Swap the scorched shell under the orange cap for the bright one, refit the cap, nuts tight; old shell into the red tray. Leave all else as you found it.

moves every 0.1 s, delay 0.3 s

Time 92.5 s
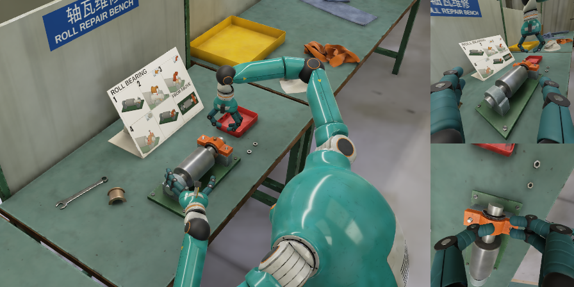C540 R510770599500600500592500460022t500480629i512519631m488519631e582706605 L486758522487507599597523511126t500575645i512426647m488426647e487787398

hold
hold
Rm500501500
Rt500490507i500510507m500511507
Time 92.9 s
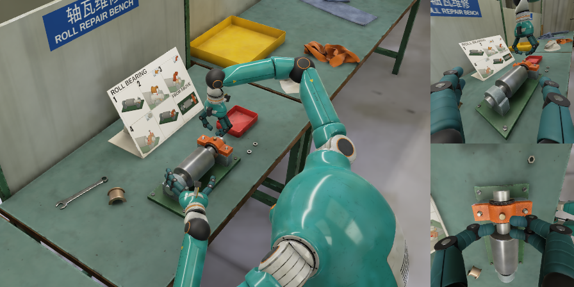C540 R505770596500600500583500444022t500480629i512519631m488519631e579705603 L486758522487507599597523511126t500575645i512426647m488426647e487787398

Rt500463513i500537514m500538514
Rt500435505i500566506m500566506
Rt500433490i500570491m500569491
Rt500454485i500547486m500546486
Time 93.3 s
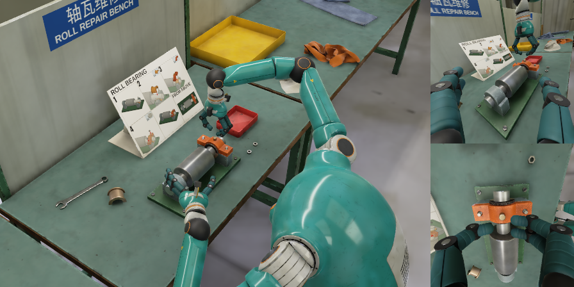C540 R505770596500600500583500444046t500468637i512531639m488531639e579705603 L486758522487507599597523511126t500575645i512426647m488426647e487787398

Rt500478488i500524487m500523487
Rt500491494
hold
R500502500t500503502i500496502m500496502
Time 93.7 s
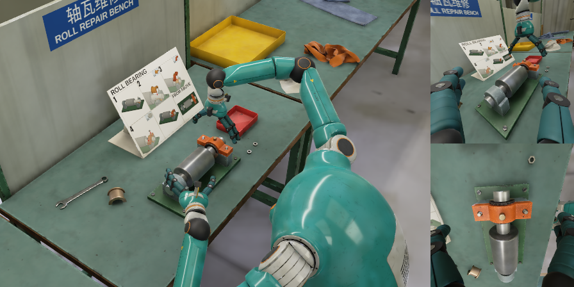C540 R505770596500600500583500444126t500402629i512599632m488598632e579705603 L486758522487507599597523511126t500575645i512426647m488426647e487787398

R499512501t500512510i500487508m500487509
R498524501m500487508e495507502
R498529501t500511509i500489507m500489507e495510503
R499528501t500503502i500499500m500498500
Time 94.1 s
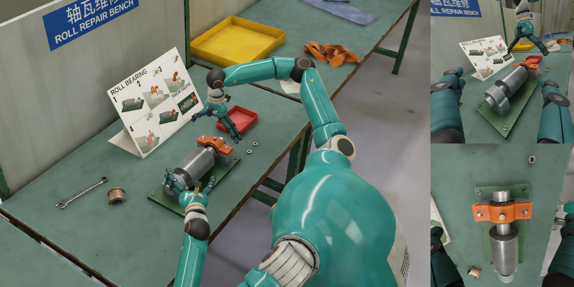C540 R505772596500600500583500444126t500403630i512597633m488596633e579706604 L486758522487507599597523511126t500575645i512426647m488426647e487787398

R500524501t500507504i500495502m500495502
R500518500t500502501i500497502m500499501
R500510500t500504502i500495503m500497502
Rt500504502i500495503m500496502
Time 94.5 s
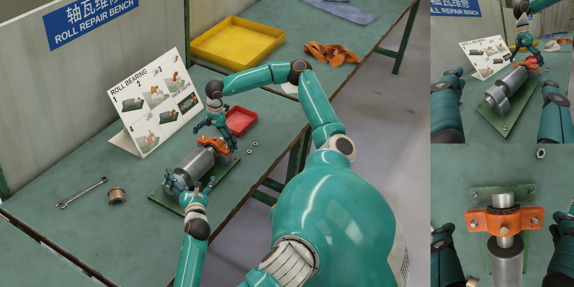C540 R504784597500600500583500444126t500412637i512588637m488587638e577709604 L486758522487507599597523511126t500575645i512426647m488426647e487787398

R500500500
Rt500503502
Rt500499500i500499501m500501501
Rt500500501i500498502m500501501
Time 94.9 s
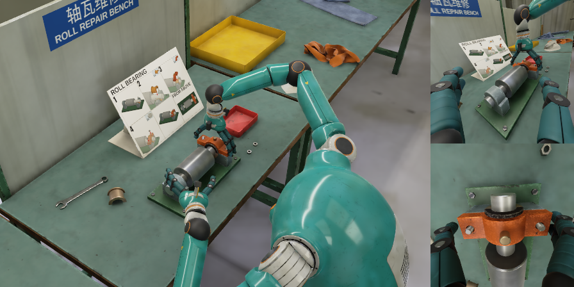C540 R504787597500600500583500444126t500417640i512583641m488583640e576710605 L486758522487507599597523511126t500575645i512426647m488426647e487787398

Rt500501502m500499502
Rt500503502i500502499m500495503
Rt500505503m500494504
Rt500505503m500499501
Rm500499500
Rt500503502
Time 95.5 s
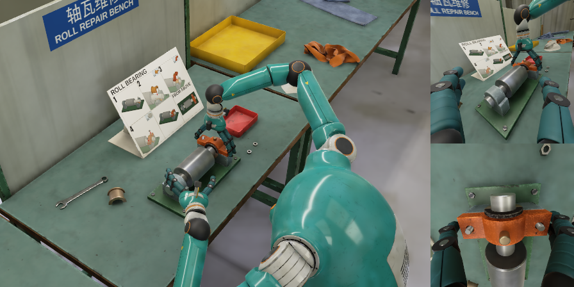C540 R504787597500600500583500444126t500419642i512583641m488582642e576710605 L486758522487507599597523511126t500575645i512426647m488426647e487787398

Rt500504501i500495502m500491504
Rt500517505i500485506m500480508
Rt500531507i500475509m500469510
Rt500535506i500474508m500467509
Rm500467509
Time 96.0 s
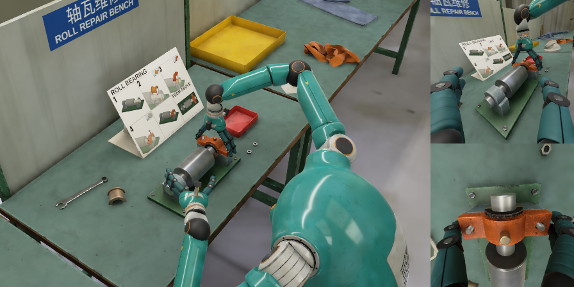C540 R504787597500600500583500444126t500424645i512582641m488582642e576710605 L486758522487507599597523511126t500575645i512426647m488426647e487787398

hold
hold
hold
hold
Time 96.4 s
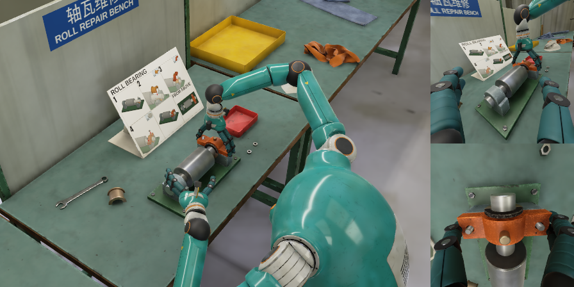C540 R504787597500600500583500444126t500427645i512579642m488580643e576710604 L486758522487507599597523511126t500575645i512426647m488426647e487787398

R500499500
R500497500
R500495500
R499492500
R499489500
R500487499500500500500
R500487500
R500485500
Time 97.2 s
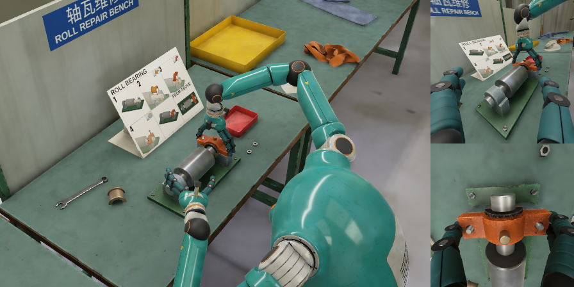C540 R504785597500600500583500444126t500426645i512579642m488580643e577709604 L486758522487507599597523511126t500575645i512426647m488426647e487787398

R500485499i500477507m500467509
R500486499
R500488500
R500489500
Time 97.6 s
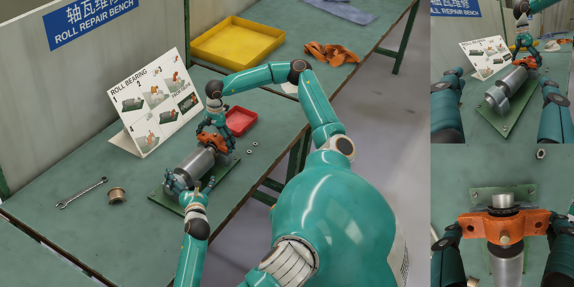C540 R504780597500600500583500444126t500426645i512579642m488580643e577708604 L486758522487507599597523511126t500575645i512426647m488426647e487787398

R500491500
R500494499
R500496499
hold
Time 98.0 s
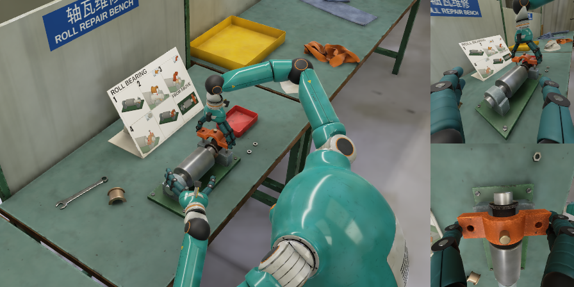C540 R504776597500600500583500444126t500426645i512579642m488580643e578707604 L486758522487507599597523511126t500575645i512426647m488426647e487787398

hold
R503497511
R505497523
R508498533e509509507
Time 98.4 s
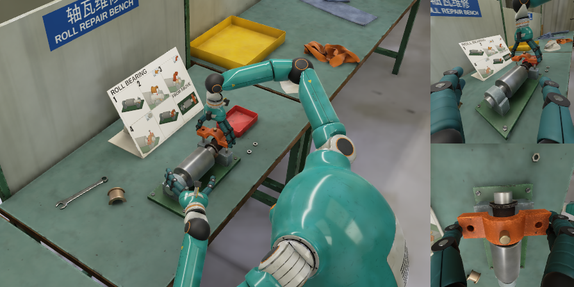C540 R504775597500600500583500444126t500426645i512579642m488580643e578707604 L486758522487507599597523511126t500575645i512426647m488426647e487787398

R509499537e509509507
R509501540
R509504537
R508513532
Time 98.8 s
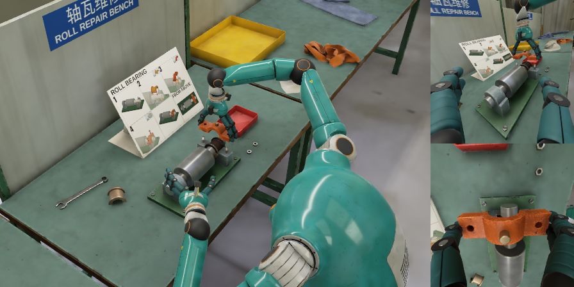C540 R507776610500600500583500444126t500426645i512579642m488580643e581709606 L486758522487507599597523511126t500575645i512426647m488426647e487787398

R506522526
R503530516
R501533508
R501533504
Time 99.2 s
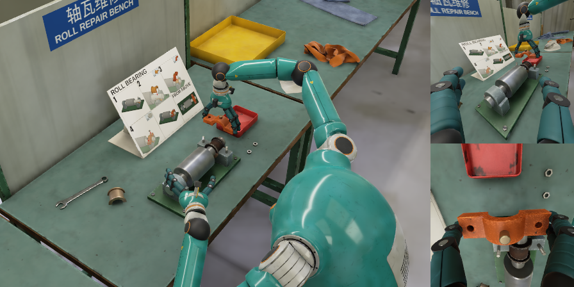C540 R510782624500600500583500444126t500426645i512579642m488580643e582712607 L486758522487507599597523511126t500575645i512426647m488426647e487787398

R501530503i500478507m500466509
R501525502
R500518501
R501512501
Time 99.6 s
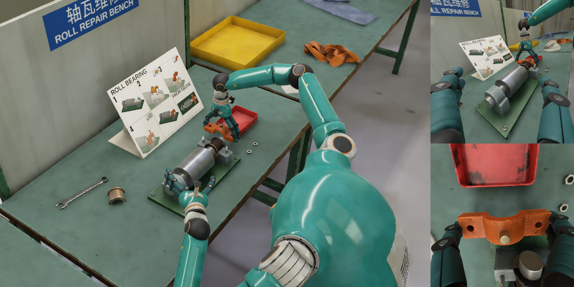C540 R511797627500600500583500444126t500426645i512579642m488580643e579716608 L486758522487507599597523511126t500575645i512426647m488426647e487787398

R500508500
R500503500
hold
hold
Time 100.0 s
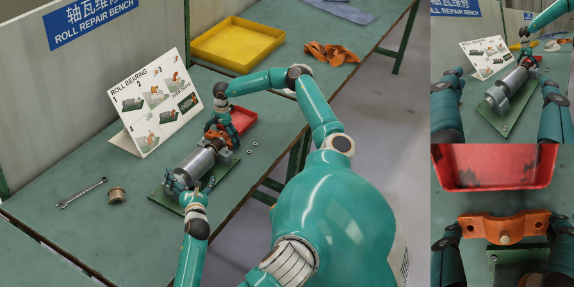C540 R511804627500600500583500444126t500426645i512579642m488580643e578718608 L486758522487507599597523511126t500575645i512426647m488426647e487787398

hold
R500503499t500517505i500489504m500483506
Rt500501500i500500501m500500501
Rt500499500i500501499m500501499
R500500500t500498500i500502498m500502498
R500485500t500497500i500503498m500502498
R500468499t500490494i500509494m500507495
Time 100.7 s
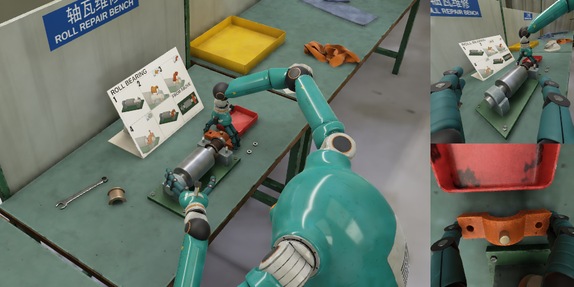C540 R511804627500600500583500444126t500425644i512581642m488582642e577718608 L486758522487507599597523511126t500575645i512426647m488426647e487787398

R500453495t500489493m500505496
R499446490t500492494i500504497m500502499
R496448477t500497498i500499501m500499501
R493455464i500496503
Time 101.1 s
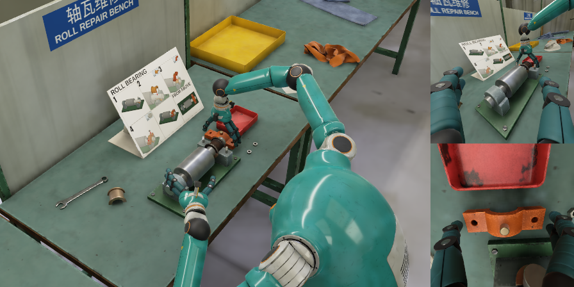C540 R511795627500600500583500444126t500418641i512587638m488586639e580714607 L486758522487507599597523511126t500575645i512426647m488426647e487787398

R490471451i500497503
R489488445e491492494
R490498452
R493500466
